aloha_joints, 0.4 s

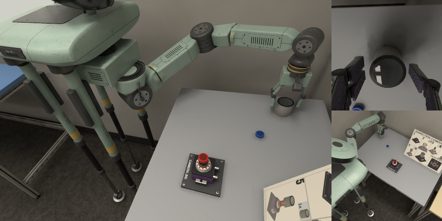R joints -61 107 88 78 74 96 68, 773 207 58, -1 0 -100, 100 8 -1, 75. Torso joints 616. Base. Camera 661 -483 624, -39 62 -68, 90 42 -14
[-1.063, 1.870, 1.542, 1.355, 1.285, 1.668, 1.183, 0.62, 0.616, 0.000, 0.000, 0.000]

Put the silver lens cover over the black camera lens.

[-1.068, 1.847, 1.558, 1.374, 1.302, 1.642, 1.176, 0.57, 0.616, 0.000, 0.000, 0.000]
